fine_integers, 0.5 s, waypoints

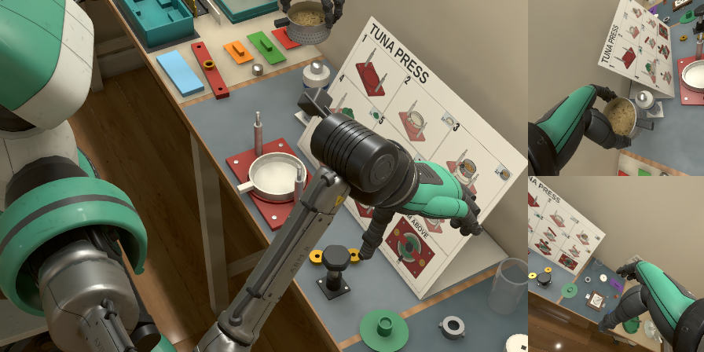R 402 -441 383, 0 0 -100, 100 0 0, 96, tips 15 -12 123, 21 106 124, 4 106 125, -13 107 122, -28 104 102. L 636 193 218, 1 0 -100, -57 82 -1, 80, tips 15 -1 125, 24 -96 126, 6 -97 125, -10 -41 57, -21 -41 52. Base. Camera 21 -823 1041, 30 60 -74, 89 -46 -1
40157,-44053,38295,-22204,-22207,9,9600,1496,-1203,12307,2111,10563,12425,395,10632,12533,-1254,10667,12163,-2815,10435,10223,63567,19271,21836,-9373,29839,-80,8016,1495,-140,12471,2416,-9647,12572,624,-9667,12528,-952,-4077,5715,-2143,-4064,5185,0,0,0

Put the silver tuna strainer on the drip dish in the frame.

40120,-44054,38293,-22206,-22215,1,9600,1492,-1200,12307,2112,10562,12425,393,10631,12533,-1256,10666,12164,-2816,10434,10224,54212,8837,22624,-9891,29762,-146,6575,1728,-3902,12095,2274,-7601,12676,611,-7728,12415,-1019,-4340,5561,-2110,-4070,5185,-1,1,-3
